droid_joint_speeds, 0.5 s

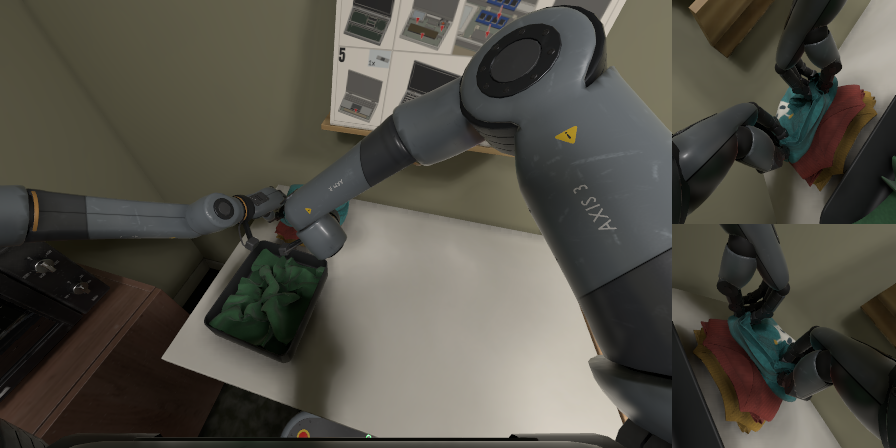R joints 114 19 -122 94 -136 57 -64, 585 35 77, 36 -13 -92, 92 19 34, 0, tips 16 45 120, 25 59 125, 6 57 125, -13 52 121. L joints 81 73 -115 101 -43 -12 129, 609 154 78, 37 -6 -93, -70 64 -32, 0, tips 16 -49 120, 25 -65 125, 6 -59 124, -13 -56 120. Torso joints 688. Base. Head 0 49. Camera 128 0 590, 66 0 -75, 0 -100 0

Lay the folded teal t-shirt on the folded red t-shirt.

[0.01, 0.00, 0.01, 0.03, 0.02, 0.01, 0.00, 1.00, 0.000, 0.000, 0.000, 0.000, 0.000, 0.000, 0.000, 0.000, 0.000, 0.000, 0.000, 0.000, 0.00, 0.02, -0.01, 0.02, 0.01, 0.00, -0.01, 1.00, 0.000, 0.000, 0.000, 0.000, 0.000, 0.000, 0.000, 0.000, 0.000, 0.000, 0.000, 0.000, 0.000, 0.000, 0.000, 0.000, 0.00, 0.00]
